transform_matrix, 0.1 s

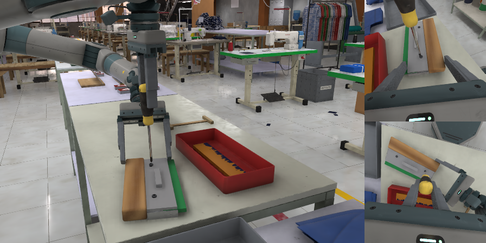R 554 -230 196, 0 0 -100, -13 99 0, 31. L 545 -199 36, -15 -75 -64, -98 19 0, 111. Base. Camera 384 -969 389, 31 90 -31, 94 -33 -2
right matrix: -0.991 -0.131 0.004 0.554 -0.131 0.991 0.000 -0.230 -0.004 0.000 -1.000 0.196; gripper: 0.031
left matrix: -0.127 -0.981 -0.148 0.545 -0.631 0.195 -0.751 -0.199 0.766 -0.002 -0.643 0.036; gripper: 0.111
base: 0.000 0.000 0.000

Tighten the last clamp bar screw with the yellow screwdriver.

right matrix: -0.707 -0.707 0.002 0.553 -0.707 0.707 0.004 -0.229 -0.004 0.001 -1.000 0.196; gripper: 0.000
left matrix: -0.125 -0.981 -0.146 0.545 -0.631 0.193 -0.752 -0.199 0.766 -0.002 -0.643 0.036; gripper: 0.107
